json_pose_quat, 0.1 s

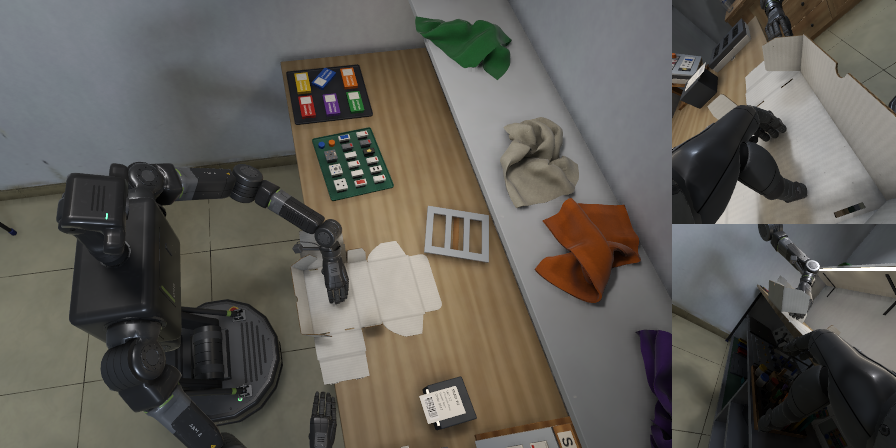R 382 -339 745, 13 57 -81, 18 79 58, 96, tips 15 -10 124, 21 102 125, 4 104 125, -13 104 121, -27 101 104. L 480 28 817, 0 -1 -100, -5 100 -1, 77, tips 15 0 125, 21 -92 126, 4 -91 125, -13 -93 122, -27 -93 108. Base. Camera 363 -472 2234, 11 46 -88, 98 -17 3
{"right": {"position": [0.382, -0.339, 0.745], "rotation": [0.035, 0.106, 0.946, 0.305], "gripper": 0.096, "thumb": [0.015, -0.010, 0.124], "index": [0.021, 0.102, 0.125], "middle": [0.004, 0.104, 0.125], "ring": [-0.013, 0.104, 0.121], "little": [-0.027, 0.101, 0.104]}, "left": {"position": [0.480, 0.028, 0.817], "rotation": [0.001, -0.027, 1.000, -0.004], "gripper": 0.077, "thumb": [0.015, 0.000, 0.125], "index": [0.021, -0.092, 0.126], "middle": [0.004, -0.091, 0.125], "ring": [-0.013, -0.093, 0.122], "little": [-0.027, -0.093, 0.108]}, "base": [0.000, 0.000, 0.000]}

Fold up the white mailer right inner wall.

{"right": {"position": [0.383, -0.338, 0.745], "rotation": [0.034, 0.106, 0.946, 0.305], "index": [0.021, 0.103, 0.125], "middle": [0.004, 0.103, 0.125], "ring": [-0.012, 0.104, 0.121], "little": [-0.028, 0.103, 0.104]}, "left": {"position": [0.478, 0.031, 0.807], "rotation": [-0.001, -0.027, 1.000, -0.008], "gripper": 0.062, "thumb": [0.015, -0.004, 0.125], "index": [0.021, -0.091, 0.126], "middle": [0.004, -0.093, 0.126], "little": [-0.027, -0.095, 0.107]}}
